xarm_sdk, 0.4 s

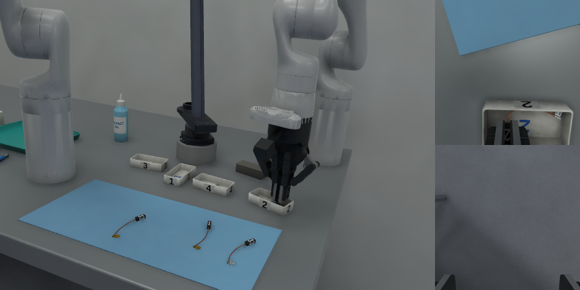R 486 -569 221, 0 0 -100, 0 -100 0, 85. L 287 86 43, 0 0 -100, -82 -57 0, 5. Camera 867 -252 344, -89 32 -32, 31 95 7
right.set_servo_cartesian([486.3, -568.8, 221.3, 180.0, 0.0, 0.0])
right.set_gripper_position(849)
left.set_servo_cartesian([287.4, 85.7, 42.6, 179.9, -0.2, -55.6])
left.set_gripper_position(47)

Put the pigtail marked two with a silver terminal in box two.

left.set_servo_cartesian([286.3, 85.3, 35.5, 179.8, -0.1, -54.5])
left.set_gripper_position(146)
